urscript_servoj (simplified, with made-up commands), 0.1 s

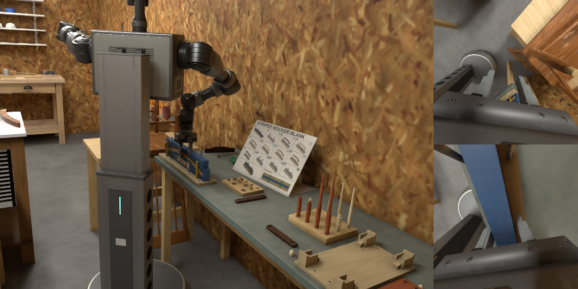R joints 70 17 -123 116 -62 -33 -34, 316 -146 78, 0 0 -100, 64 -77 0, 43. L joints 106 46 -117 121 -71 2 53, 447 316 307, 0 0 -100, 95 -32 0, 48. Torso joints 895. Base. Camera -1503 -619 667, 95 16 -27, 18 -98 5
right: servoj([1.2247, 0.2885, -2.1402, 2.0167, -1.0805, -0.5829, -0.5904])
right: rq_move(156)
left: servoj([1.8578, 0.8048, -2.0453, 2.1060, -1.2434, 0.0379, 0.9310])
left: rq_move(144)
set_torso([0.895])
set_base([0.000, 0.000, 0.0000])

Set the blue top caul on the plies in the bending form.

right: servoj([1.2267, 0.2879, -2.1394, 2.0185, -1.0826, -0.5813, -0.5874])
right: rq_move(191)
set_base([0.000, 0.000, -0.0001])
